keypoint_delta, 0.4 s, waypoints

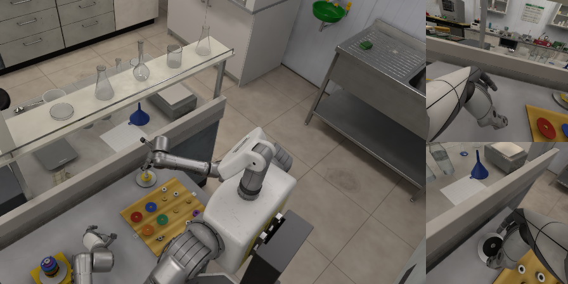R -143 1413 1087, -45 86 -24, 32 41 85, 42, tips 12 11 134, 16 91 135, 7 47 80, -11 43 71. L -283 1425 721, 26 70 66, 93 0 -36, 45, tips 12 -9 134, 16 -93 136, 7 -47 81, -11 -43 72. Camera 1523, 10 74 67, 99 -13 0

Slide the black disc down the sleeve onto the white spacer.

R496509498501501504498498496t500501500i500499500m500500500r500500500 L500500500496500502505500499t500500500m500500500r500500500
